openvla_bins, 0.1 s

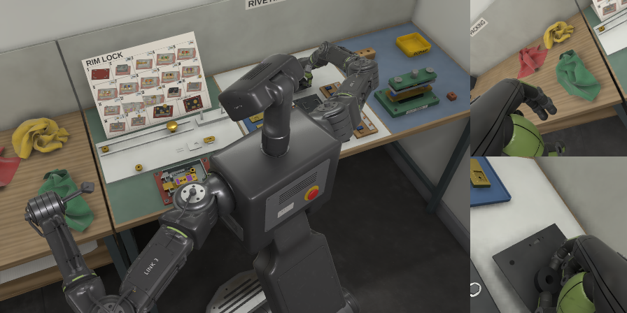R 260 -297 1975, 3 65 76, -76 -48 45, 17, tips 16 25 107, 19 69 108, 7 45 63, -10 42 56, -22 42 51. L -456 169 1271, 3 64 77, 60 60 -53, 36, tips 15 -21 125, 24 -72 126, 6 -72 126, -10 -40 66, -22 -39 60. Base. Camera 2169, -2 -65 -76

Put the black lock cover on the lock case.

127 123 121 128 126 126 4 128 128 128 128 128 128 128 128 128 128 128 128 128 128 128 128 128 128 128 128 128 97 128 128 128 128 128 128 128 128 128 128 128 128 128 128 128 128 128 128
